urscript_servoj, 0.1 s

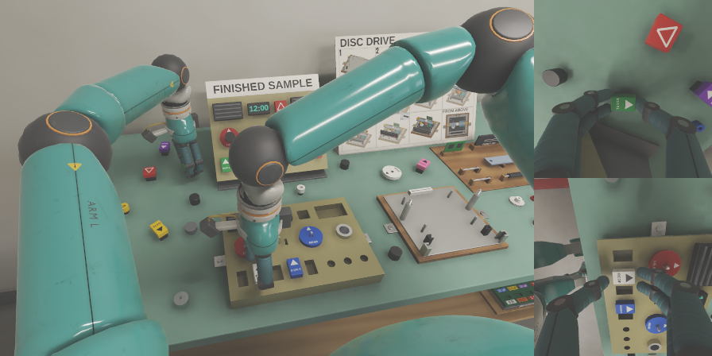R joints 148 28 -95 105 114 -69 101, 352 102 860, 0 0 -100, 100 0 0, 38, tips 0 -28 145, 12 27 146, -12 27 147. L joints 126 49 -100 50 -68 82 48, 683 221 829, 0 0 -100, 92 39 0, 30, tips 0 24 145, 12 -23 147, -12 -23 147. Torso joints 337. Base. Camera 69 153 1319, 73 -16 -67, -20 -98 1
servoj([2.5767, 0.4826, -1.6554, 1.8321, 1.9979, -1.2044, 1.7604]) # right
rq_move(179) # right
set_thumb([0.000, -0.028, 0.145]) # right
set_index([0.012, 0.027, 0.146]) # right
set_middle([-0.012, 0.027, 0.147]) # right
servoj([2.2006, 0.8559, -1.7485, 0.8793, -1.1879, 1.4307, 0.8409]) # left
rq_move(195) # left
set_thumb([0.000, 0.024, 0.145]) # left
set_index([0.012, -0.023, 0.147]) # left
set_middle([-0.012, -0.023, 0.147]) # left
set_torso([0.337])
set_base([0.000, 0.000, 0.0000])

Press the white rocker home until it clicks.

servoj([2.5941, 0.4822, -1.6387, 1.8604, 2.0082, -1.2066, 1.7933]) # right
rq_move(178) # right
set_thumb([0.000, -0.028, 0.146]) # right
set_index([0.012, 0.026, 0.146]) # right
rq_move(225) # left
set_thumb([0.000, 0.014, 0.142]) # left
set_index([0.012, -0.014, 0.145]) # left
set_middle([-0.012, -0.015, 0.144]) # left
